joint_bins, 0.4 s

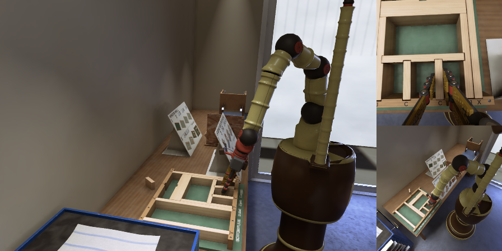R joints -57 10 44 105 -63 13 -77, 349 391 854, 30 9 -95, 26 -96 -1, 18. Torso joints 248. Base. Camera -4 1467 1506, 44 -85 -30, -89 -46 2

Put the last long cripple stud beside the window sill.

128 127 133 124 124 128 133 58 128 128 128 128
